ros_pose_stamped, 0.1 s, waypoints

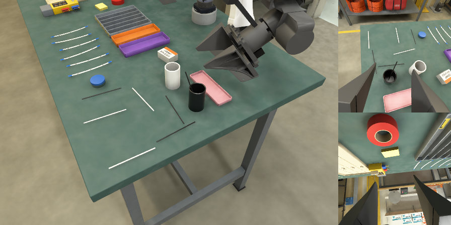R 294 -309 109, 75 13 -65, -21 98 -5, 75. L 255 426 168, 77 -18 -61, -27 -96 -6, 75. Camera 530 851 518, -26 -62 -74, -91 41 -3
right_pose: {position: {x: 0.2937, y: -0.3093, z: 0.1089}, orientation: {x: -0.108, y: 0.902, z: 0.022, w: 0.417}}
right_gripper: {position: 0.0750}
left_pose: {position: {x: 0.2550, y: 0.4257, z: 0.1675}, orientation: {x: 0.886, y: -0.135, z: 0.442, w: 0.036}}
left_gripper: {position: 0.0746}

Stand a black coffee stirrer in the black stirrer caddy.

finished: true
